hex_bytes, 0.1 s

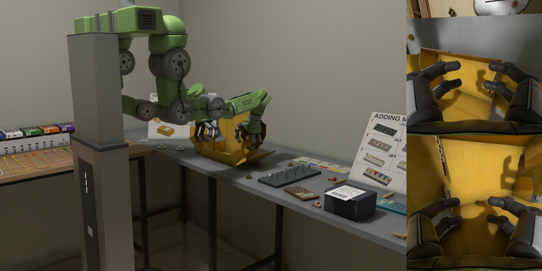R 199 433 1713, -21 93 31, -58 -37 73, 45, tips 18 -31 131, 18 30 131, -18 30 131, -18 -31 131. L 18 423 1749, 17 92 -35, -60 38 71, 45, tips 18 31 130, 18 -30 131, -18 -31 131, -18 25 128. Base. Camera 510, 0 22 98, 100 1 0

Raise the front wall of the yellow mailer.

80B8087F5800800800A4C80080080080080080080080080080080080079A80A8128018257EEA5480080080080080080080080080080080F80C800800800
